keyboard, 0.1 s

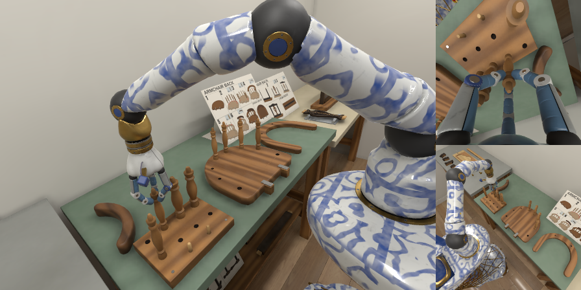R -205 386 461, 0 100 0, -96 0 26, 13, tips 0 -14 146, 13 7 146, -13 8 146. Base. Camera 537, -4 47 88, 100 9 0

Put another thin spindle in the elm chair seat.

> r1 x13 thumb 0 0 -1 index -2 -1 -1 middle 1 0 -1
